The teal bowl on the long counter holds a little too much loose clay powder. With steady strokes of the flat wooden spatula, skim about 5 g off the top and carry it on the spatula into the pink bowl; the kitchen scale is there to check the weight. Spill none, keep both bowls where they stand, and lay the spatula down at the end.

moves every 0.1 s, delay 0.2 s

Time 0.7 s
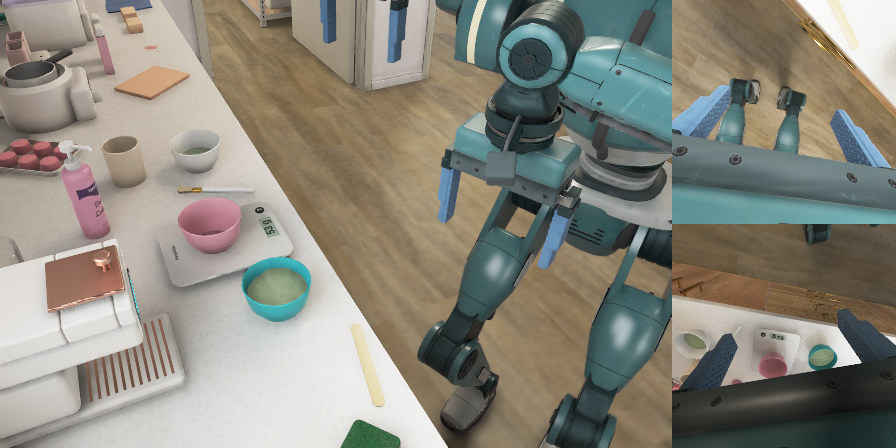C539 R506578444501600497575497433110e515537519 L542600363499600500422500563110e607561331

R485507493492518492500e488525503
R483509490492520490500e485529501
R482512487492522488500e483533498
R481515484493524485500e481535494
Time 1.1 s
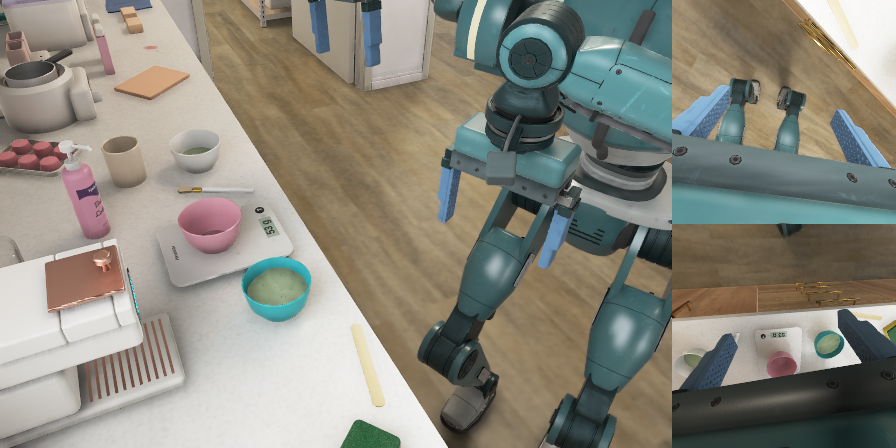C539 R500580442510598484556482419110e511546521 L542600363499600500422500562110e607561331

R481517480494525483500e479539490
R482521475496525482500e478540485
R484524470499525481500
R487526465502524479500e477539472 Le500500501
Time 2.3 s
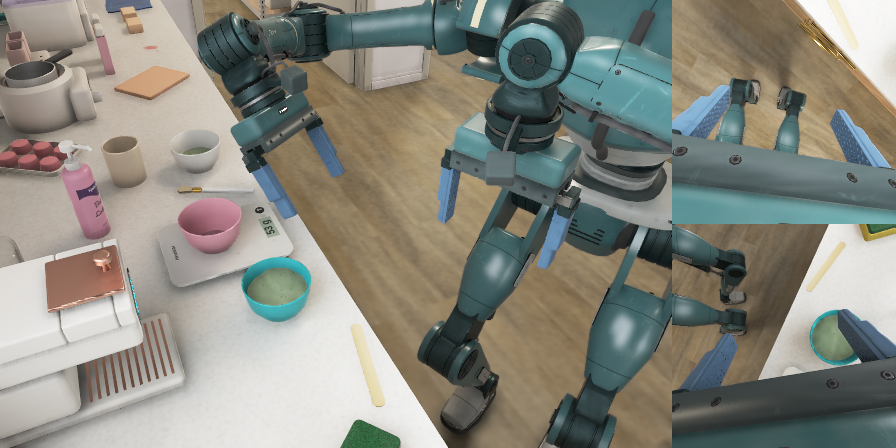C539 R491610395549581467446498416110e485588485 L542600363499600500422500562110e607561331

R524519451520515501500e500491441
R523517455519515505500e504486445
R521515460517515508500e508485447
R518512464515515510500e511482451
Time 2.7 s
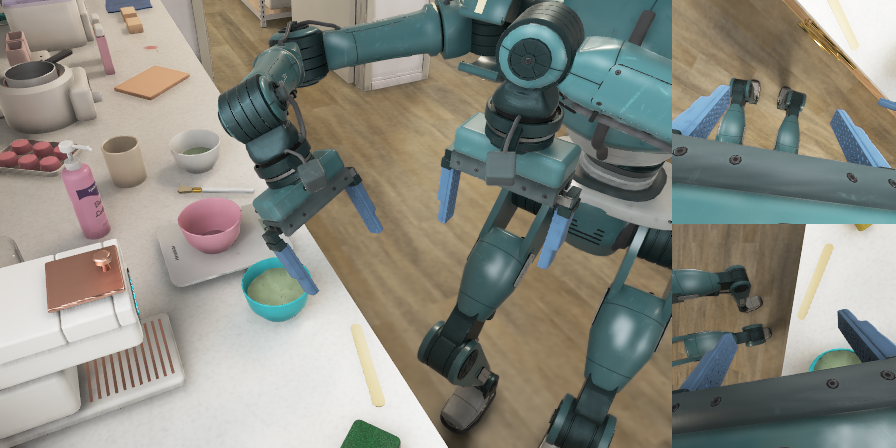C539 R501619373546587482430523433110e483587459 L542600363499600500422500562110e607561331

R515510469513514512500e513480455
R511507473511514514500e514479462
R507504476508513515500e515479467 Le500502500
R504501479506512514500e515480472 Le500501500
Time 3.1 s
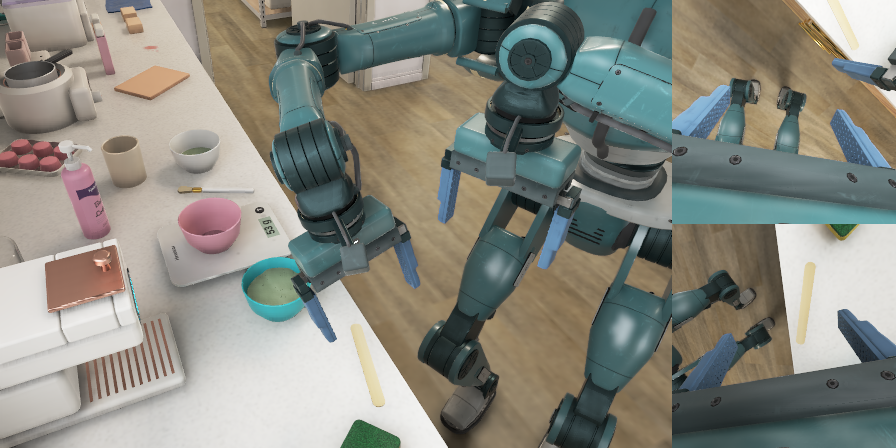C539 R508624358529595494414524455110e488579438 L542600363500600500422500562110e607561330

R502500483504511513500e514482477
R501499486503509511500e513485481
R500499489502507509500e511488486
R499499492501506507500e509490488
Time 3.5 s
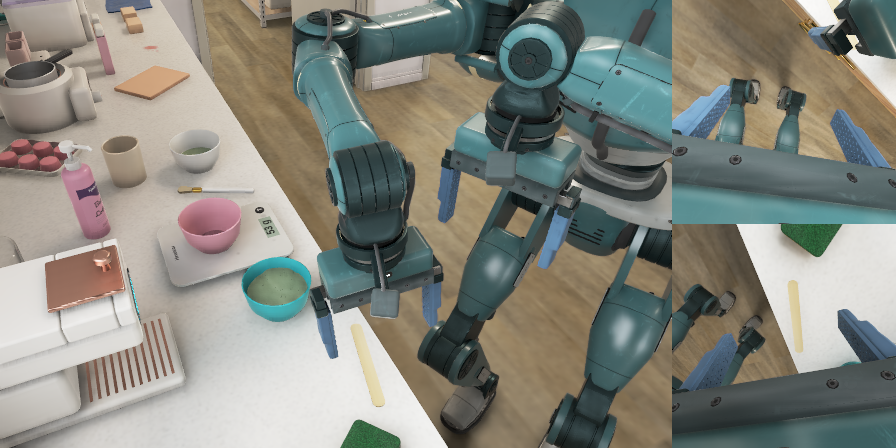C539 R510625350509600499404509472110e494571425 L542600363499600500422500562110e607561331

R499498494500504505500e505494495
hold
hold
hold
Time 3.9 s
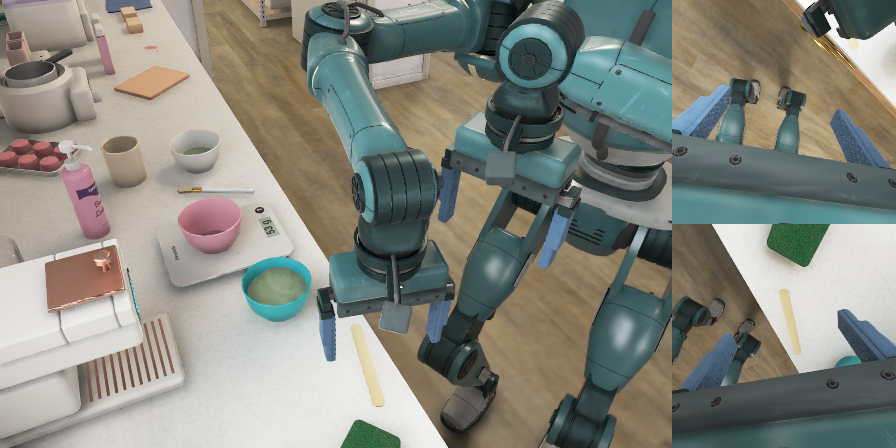C539 R510624346500600500402500479110e498567420 L542600363499600500422500562110e607561331

R500503500500500500494
R500506500500500500477
R499512500
R499517500500500500465
R499521500
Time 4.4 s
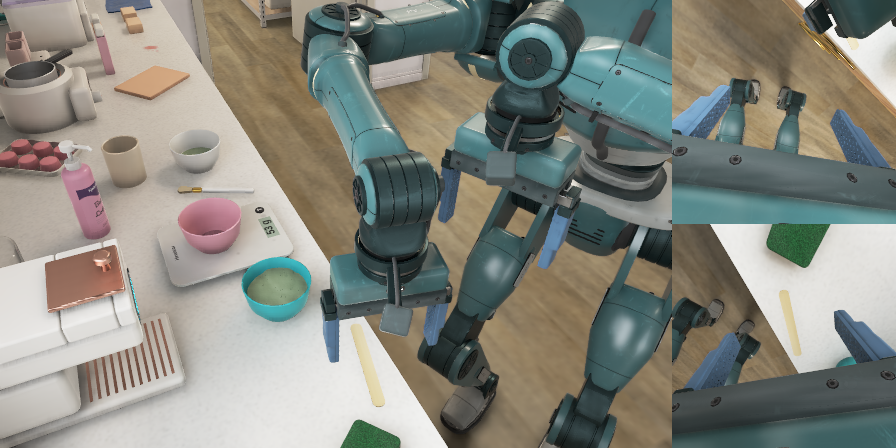C539 R510625346500600500402500480099e498567420 L542600363499600500422500563110e607561331

R499523499500500500464
R499524499
R499523499500500500473
R499521499
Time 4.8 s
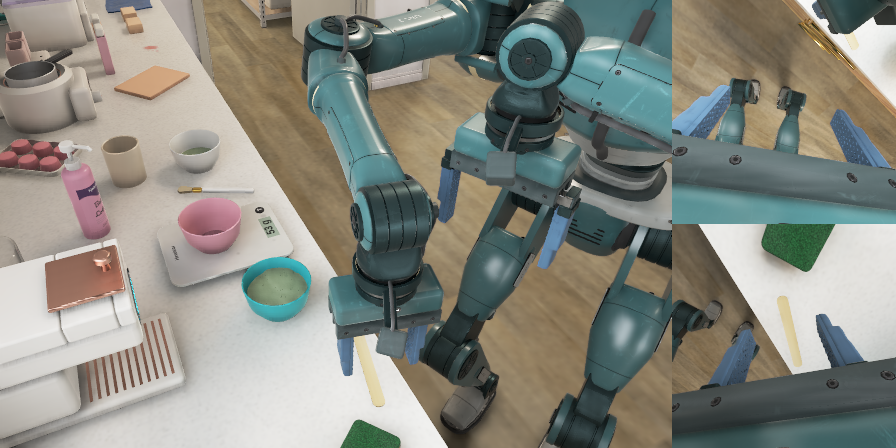C539 R509634346500600500402500480063e498571420 L542600363499600500422500562110e607561330

R499519500500500500488
R500517500
R500514500
R501510500
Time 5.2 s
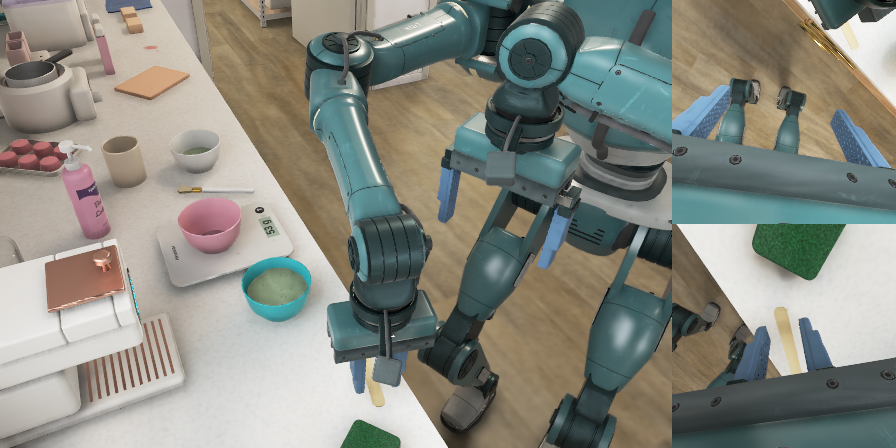C539 R509643346500600500402500480033e498576419 L542600363499600500422500562110e607561330

R500507500
R500504500
R500504500
hold
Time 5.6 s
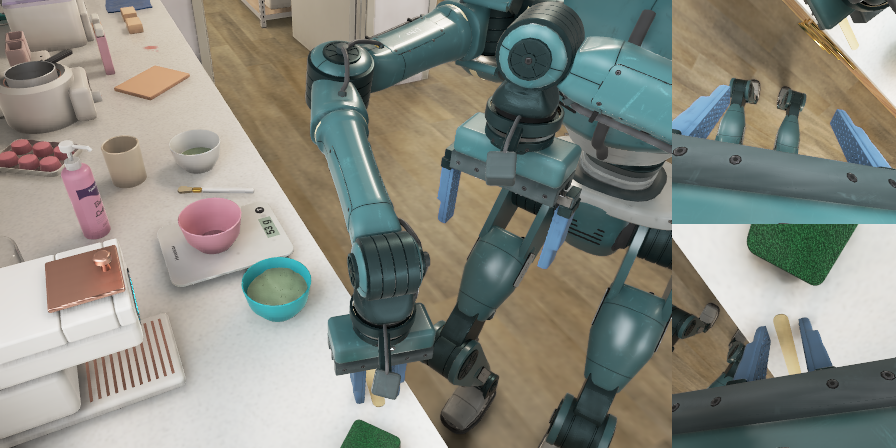C539 R509647346500600500402500480032e499578419 L542600363499600500422500562110e607561330

hold
R500502500
R500500500500500500467
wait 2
R499500500
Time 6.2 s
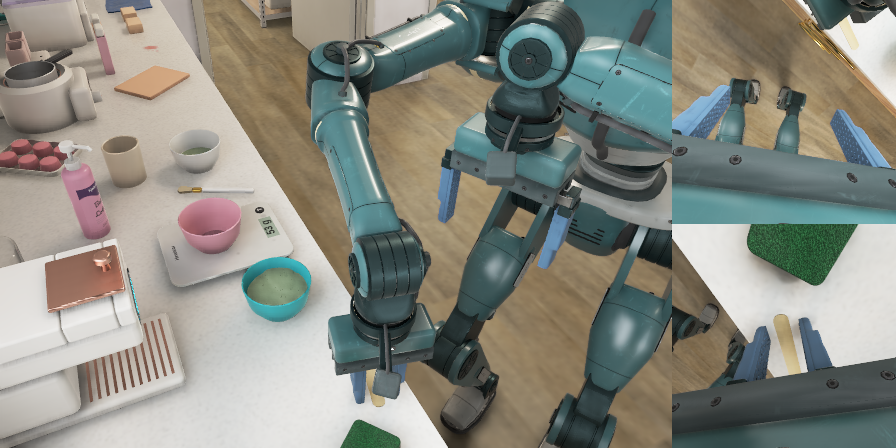C539 R509647346500600500402500480033e499578419 L542600363499600500422500563110e607562330

hold
hold
hold
hold
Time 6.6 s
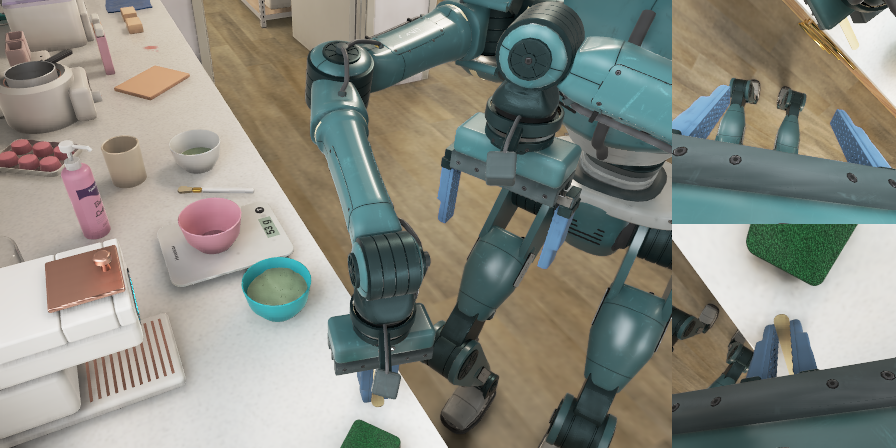C539 R509647346500600500402500480015e499578419 L542600363499600500422500562110e607561330

R500498500
R500494500
R500485500
R500476500499499500500
R498467500497499499500
R495461501496500499500
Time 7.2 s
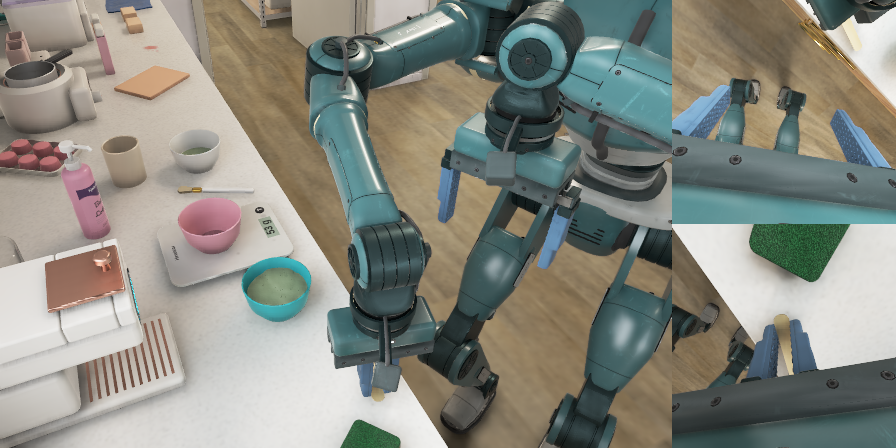C539 R509643346500600500402500479015e498577419 L542600363499600500422500563110e607561331

R487462503493500498500
R480466504489500497500
R471472506485500496500
R465477507482500496500
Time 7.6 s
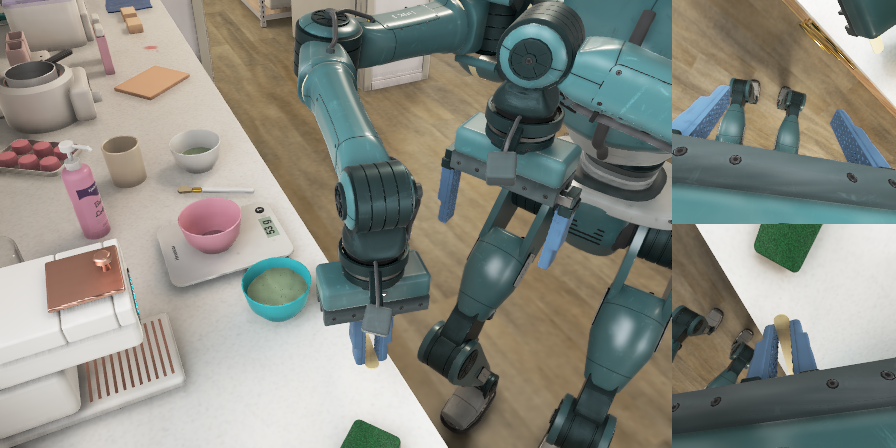C539 R505627347502600491402500479015e495570424 L542600363499600500422500562110e607561331

R462480508481500496500
R464483508481500495500
R471488507483500496500
R478494506485500497500
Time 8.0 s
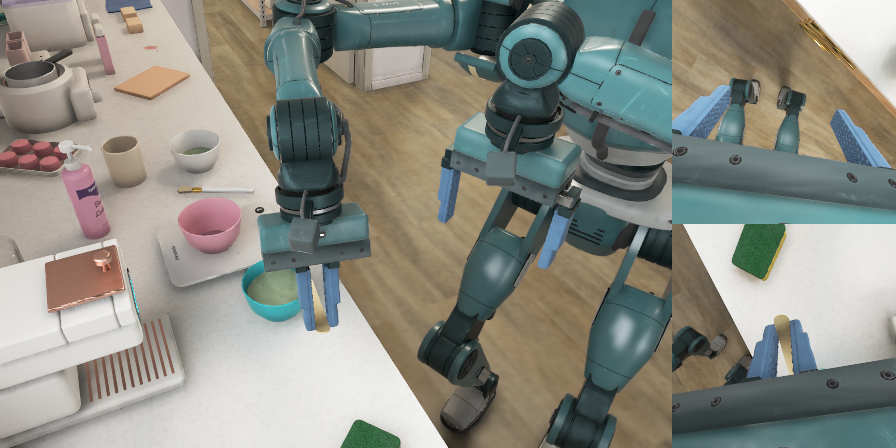C539 R491618350507594465402500479015e486570441 L542600363499600500422500562110e607562330

R486498505489500498500
R493501503494500498500
R499502501497500499500
hold
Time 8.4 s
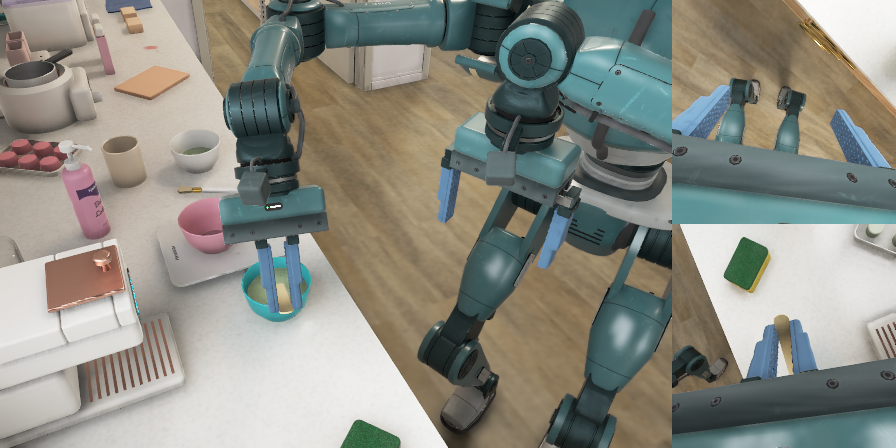C539 R482615353511585448402500479015e483574455 L542600363499600500422500562110e607562330

hold
R500500500
hold
R498502501
R496505502499501499500
R494508504498501499500
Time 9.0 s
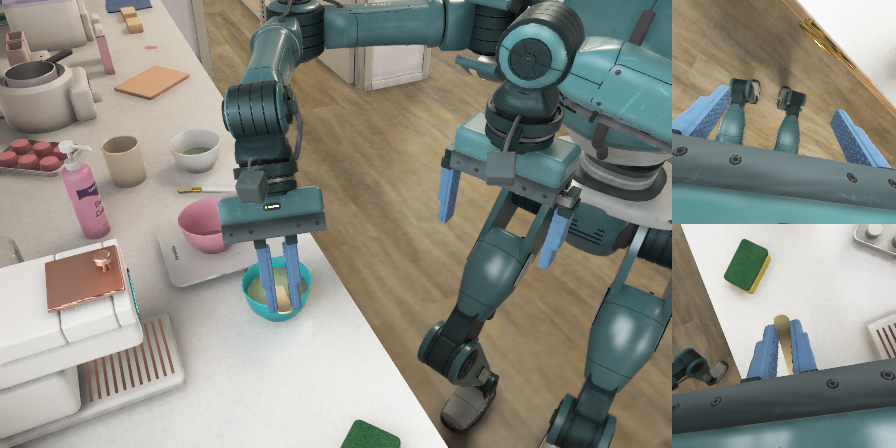C539 R482616353511584447402500479015e482575457 L542600363499600500422500563110e607561331

R494511506497500499500
R494512507
R495511507498500500500
R497510508
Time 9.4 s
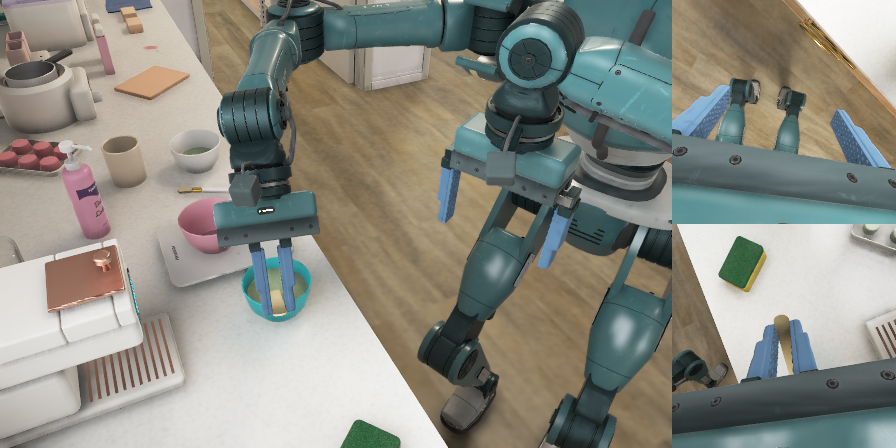C539 R480619354512582444402500479015e482577459 L542600363499600500422500563110e607561330

R498509509e499499509
R498509510
R497507510
R498507510502500500500
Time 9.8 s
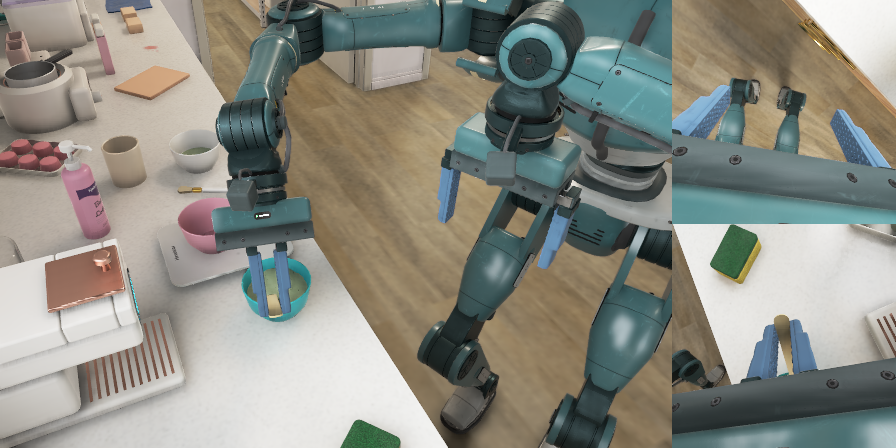C539 R479623358512581443402500479015e482578463 L542600363499600500422500562110e607562331

R498508509503500500500
R499509508505500501500
R499508507507500502500
R499506504509500502500
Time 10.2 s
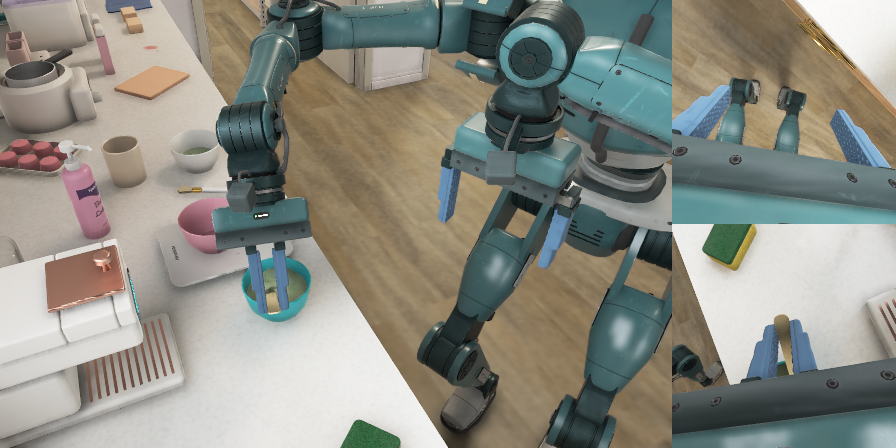C539 R477626362512582445402500480015e482579466 L542600363499600500422500562110e607562331

R499505502510500502500
R500504500511500502500
R500503499511500503500
R500503498511500503500
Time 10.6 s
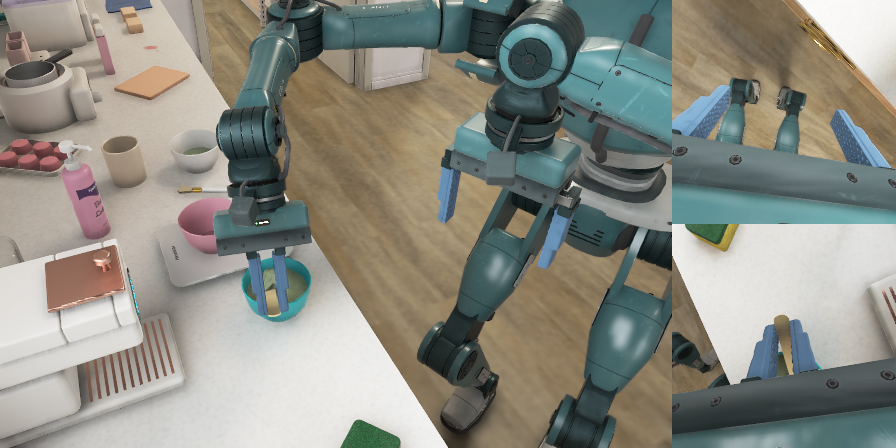C539 R477629364510589455402500479015e482577463 L542600363499600500422500563110e607562331

R500503498511500503500
R500503498512500503500
R500503498512500503500
R500502498511500502500
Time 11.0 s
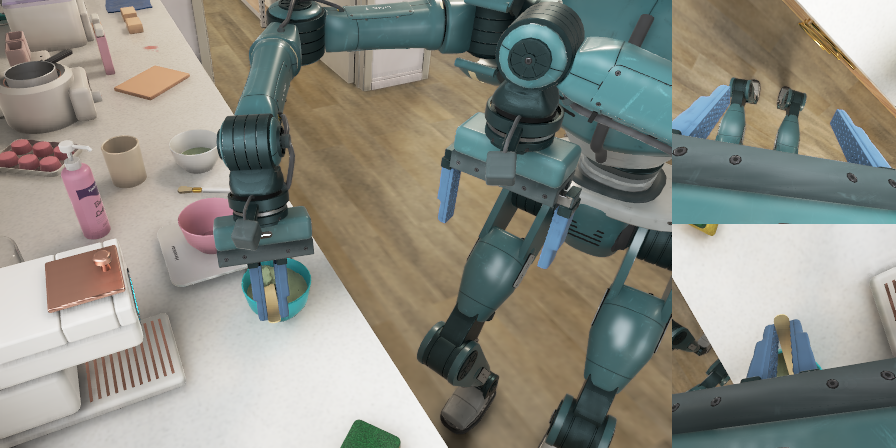C539 R477631363506595470402500480015e483575454 L542600363499600500422500563110e607562331

R501503498511500502500
R501503497511500503500
R500502497511500503500
R500501497510500502500
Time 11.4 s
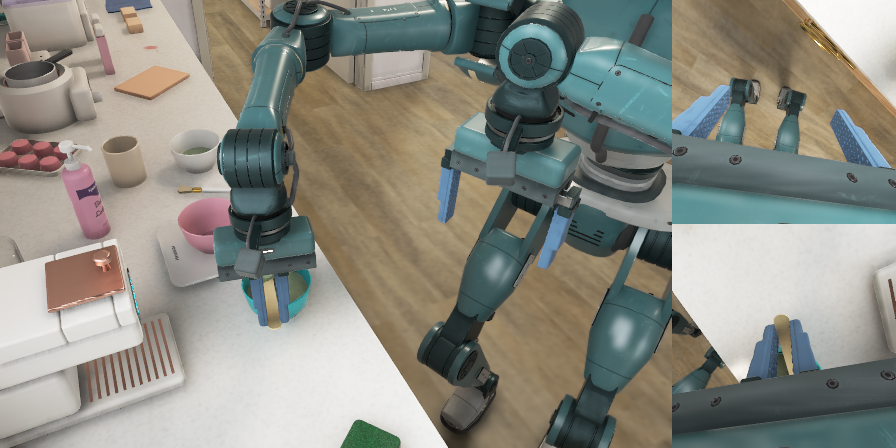C539 R477632362503599487402501480015e485573444 L542600363499600500422500562110e607562331

R500501498509500502500
R500500498506500502500
R500500499504500501500
hold
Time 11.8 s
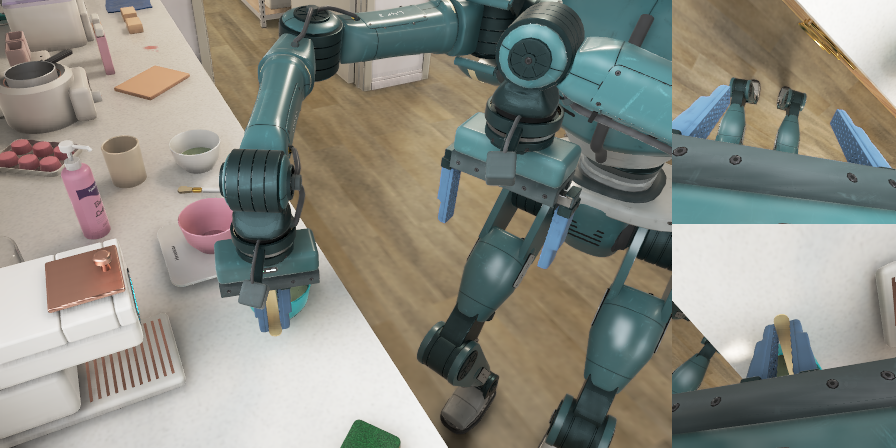C539 R478633361500600501402500480015e489572434 L542600363499600500422500562110e607562331

hold
hold
hold
hold
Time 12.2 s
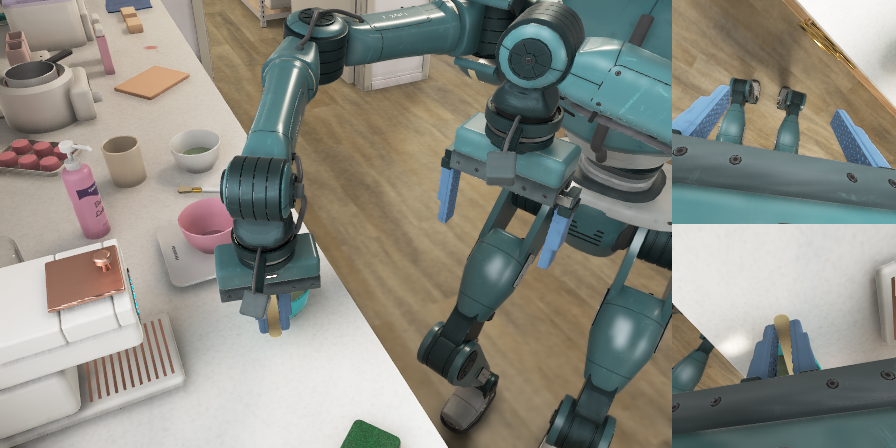C539 R478633361499600505402500480015e490572432 L542600363499600500422500563110e607562331

R499499501
R498497502
R496494504
R493493507
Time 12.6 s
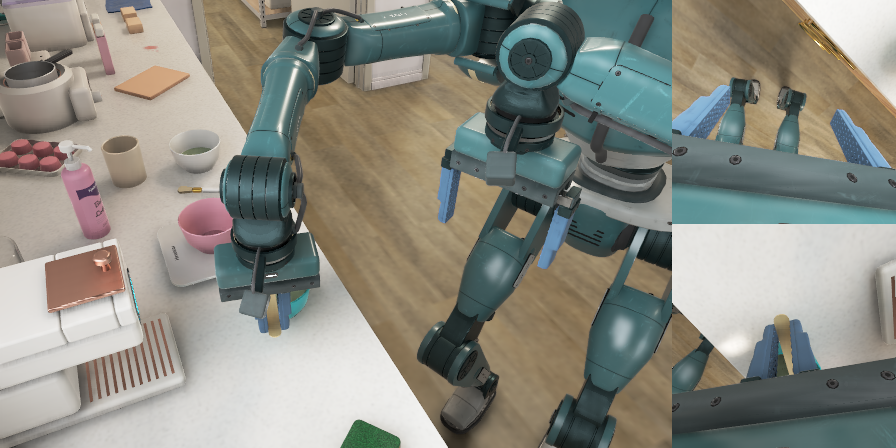C539 R477632361499600505402500480015e490572432 L542600363499600500422500562110e607562331

R489492511
R486492515
R482493519
R478494522
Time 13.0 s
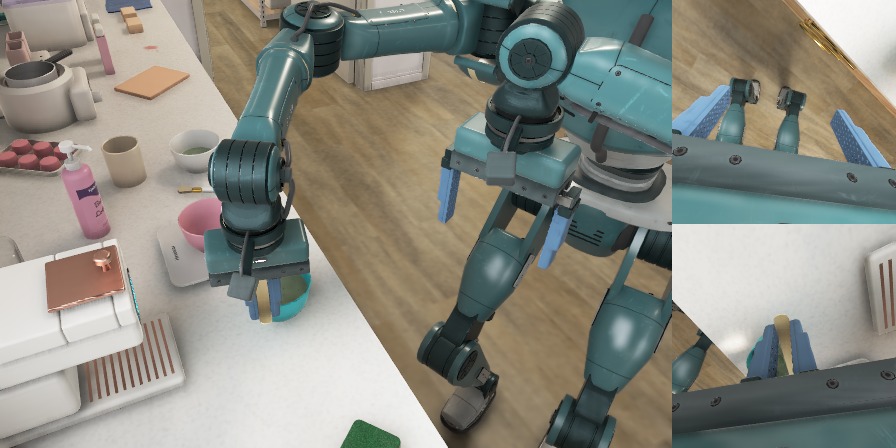C539 R474629365499600505402500480015e489571435 L542600363499600500422500563110e607562331

R476496525
R475498526
R476499525499500500500
R478499522498500500500
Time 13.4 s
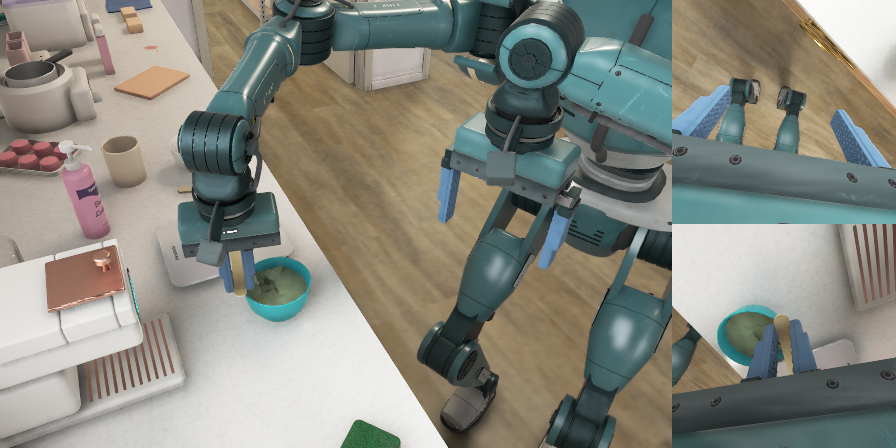C539 R465627375499600505402500480015e486570443 L542600363499600500422500562110e607562331

R481497519495500499500
R485495515492500498500
R490494512488500497500
R494493508485500497500
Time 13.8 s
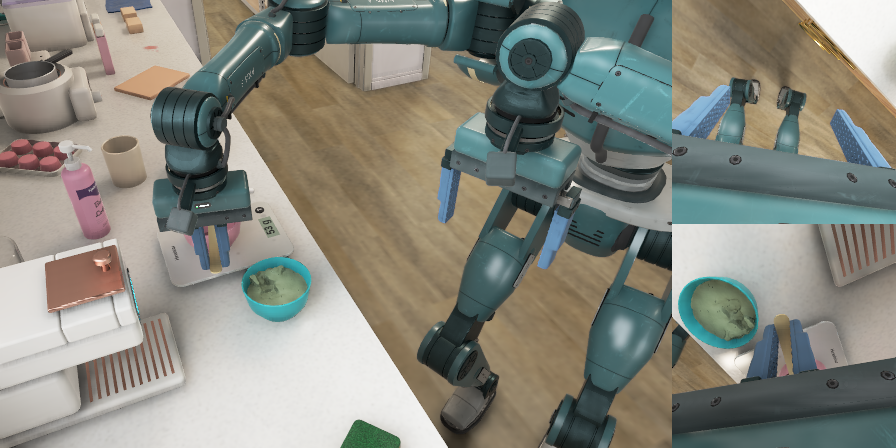C539 R456626384500600499402500480015e483570452 L542600363499600500422500562110e607562331

R496492506483500496500
R498491505482500496500
R499490505481500496500
R499490505480500495500
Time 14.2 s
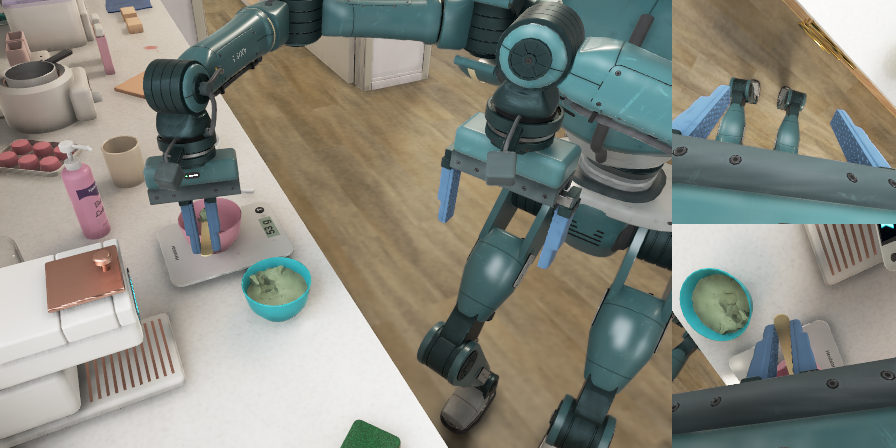C539 R453623387505597477402500479015e482572466 L542600363499600500422500563110e607562331

R499491506480500495500
R499491507481500496500
R499492507482500496500
R499493507484500496500
